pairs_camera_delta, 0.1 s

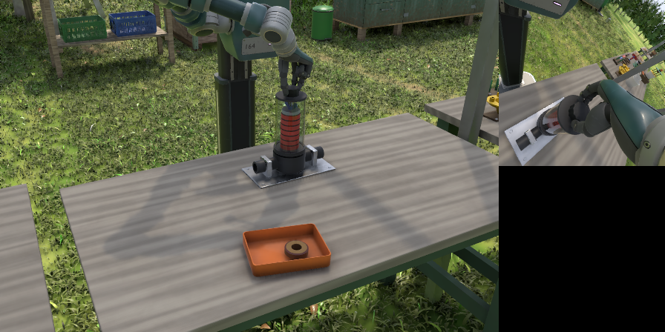R 118 -221 1418, 1 88 47, 58 -39 71, 40, tips 15 20 125, 24 74 125, 6 74 126, -10 43 56, -22 42 51. Base. Camera 738, -1 -88 -47

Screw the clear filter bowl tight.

position x=+1 y=+1 z=+0 rotation rx=-0.1 ry=-26.4 rz=-14.2 grip=+8 thumb thumb_x=+0 thumb_y=-6 thumb_z=+0 index index_x=+0 index_y=+3 index_z=+0 middle middle_x=+0 middle_y=+5 middle_z=+0 ring ring_x=+0 ring_y=+0 ring_z=+3 little little_x=+0 little_y=+0 little_z=+2 | base forward=+0 left=+0 turn_left=+0.0
